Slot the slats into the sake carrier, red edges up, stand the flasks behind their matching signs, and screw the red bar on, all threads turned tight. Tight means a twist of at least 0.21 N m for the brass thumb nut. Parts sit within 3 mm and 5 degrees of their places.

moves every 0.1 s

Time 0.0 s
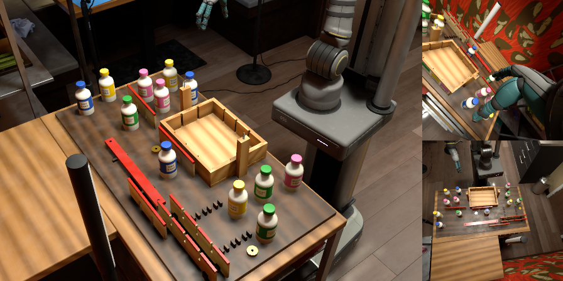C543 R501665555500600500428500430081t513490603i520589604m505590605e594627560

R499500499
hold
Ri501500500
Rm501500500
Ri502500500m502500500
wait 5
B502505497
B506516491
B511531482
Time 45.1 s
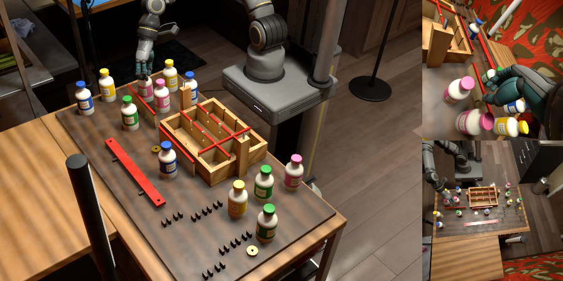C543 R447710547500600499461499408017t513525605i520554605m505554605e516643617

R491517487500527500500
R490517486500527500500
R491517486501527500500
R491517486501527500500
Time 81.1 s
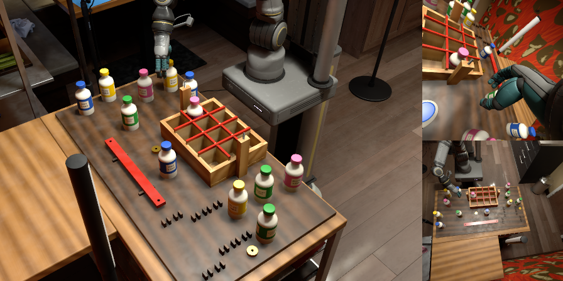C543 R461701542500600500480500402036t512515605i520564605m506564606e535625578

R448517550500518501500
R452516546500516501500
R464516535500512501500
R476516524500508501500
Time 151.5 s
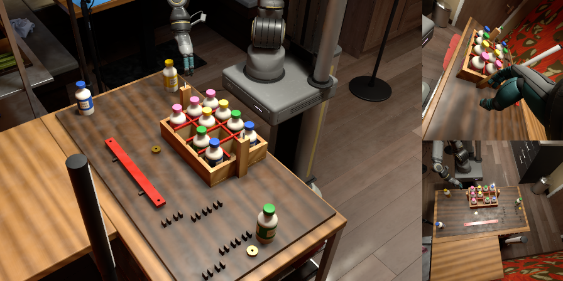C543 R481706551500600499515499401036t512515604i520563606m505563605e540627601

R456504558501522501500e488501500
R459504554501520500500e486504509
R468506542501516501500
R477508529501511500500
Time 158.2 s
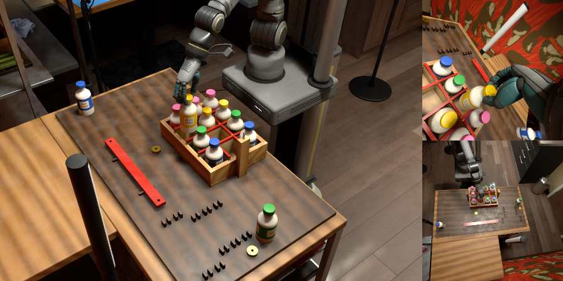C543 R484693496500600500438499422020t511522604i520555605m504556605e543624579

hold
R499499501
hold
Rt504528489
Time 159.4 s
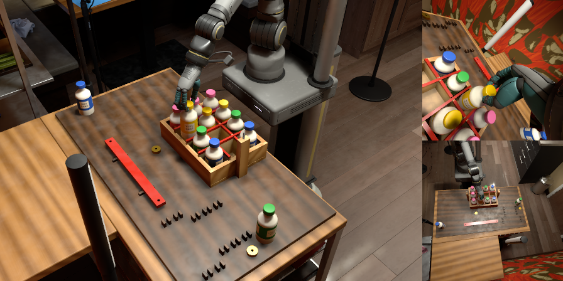C543 R484698496499600500438499422020t511522604i520555605m504556605e542624577

R499534500
R499528501
R500520501
R500514501
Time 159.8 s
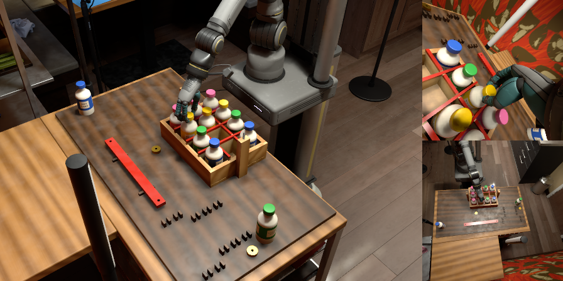C543 R484709496500600500438500422020t511522604i520555605m504556605e539625574

R500508501
R499505500t502515496i499493498m500493497
R499503500t499500500i500499500m500499500
Rt500499500i500501500m500501500
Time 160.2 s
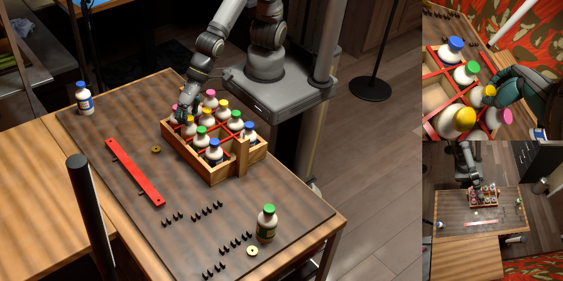C543 R484712496499600500438499422021t511522604i520555605m504556605e539625573

Rt500499500i500502500m500502500
R500502501t500499500i500502500m500502500
Rt500498500i500503500m500502500
Rt501494500i500506500m500507500
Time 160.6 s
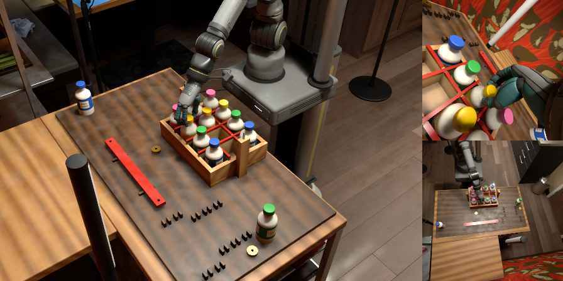C543 R484712496499600500438499422026t511519605i520557605m504559605e539625572

Rt501495500m501507500
Rt501497500m501504500
Rm501500500
Rt501500500
R499494500m500499500
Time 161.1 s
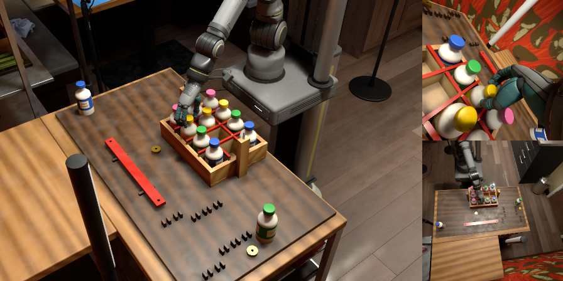C543 R484712496500600500438499422036t512515604i520563605m506564605e539625572

R499485500
R493479503500502500500
R483478509500504500500
R467482517500508500500
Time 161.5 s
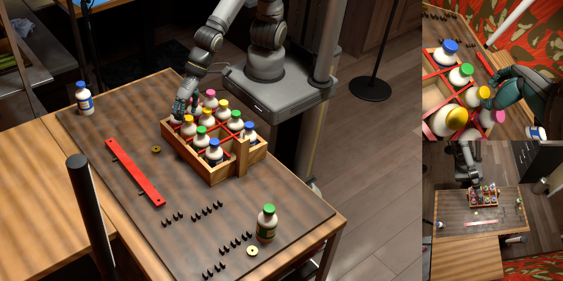C543 R482707497499600500436499423036t513515604i520563605m505564605e540625574

R452488525500512500500
R440493531500515500500
R434498534500517500500
R431500535500517500500
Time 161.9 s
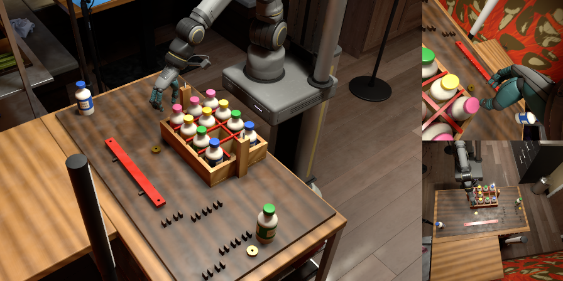C543 R468705504500600500427500432036t513515604i520563605m505564605e537625573

R430502536500517500500
R430503536500517500500
R430503536500518500500
R431503536500518500500
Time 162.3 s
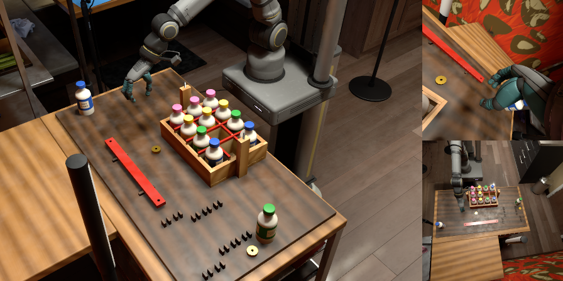C543 R444705516500600500414500448036t513515604i520563605m505564605e529628569

R431503536500518501500
R431503537501517501500
R431503536500517501500
R431503536500517500500
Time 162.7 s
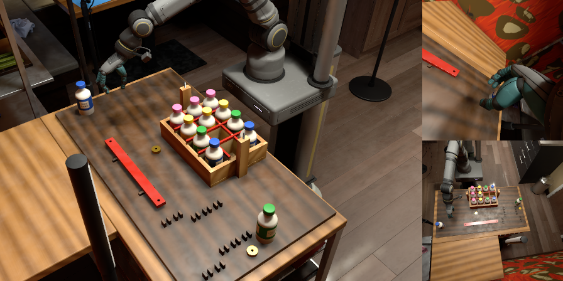C543 R423706526500600500407500464036t513515604i520563605m505564605e518634564

R431503536500518500500
R433503535500517500500
R436503533500516501500
R446504528500514501500
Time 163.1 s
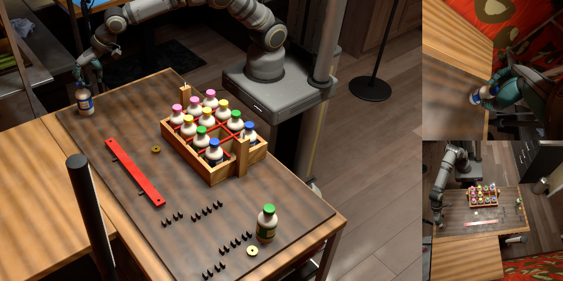C543 R403707537501600500402501482036t513515604i520563605m505564605e505644562

R460506521500510501500
R475506513500507501500
hold
R495502503
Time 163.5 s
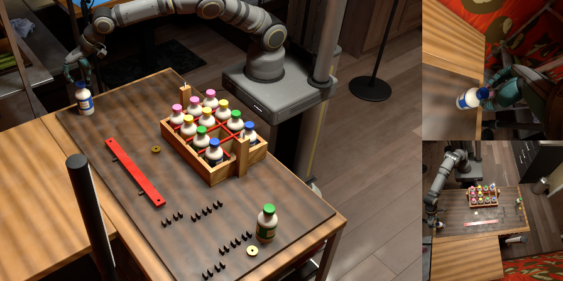C543 R395709541500600500401500489036t513515604i520563605m505564605e497652562

hold
hold
R500500500
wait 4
R501500499
hold
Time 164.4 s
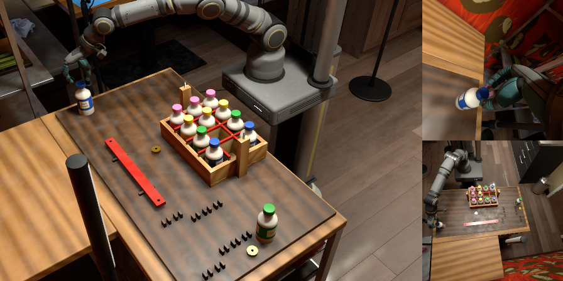C543 R395709541500600500401500489036t513515604i520563605m505564605e497652561

hold
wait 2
R499505501
R500510500t500503500i500498500m500497500
R500515500t500505500i500495500m500495500
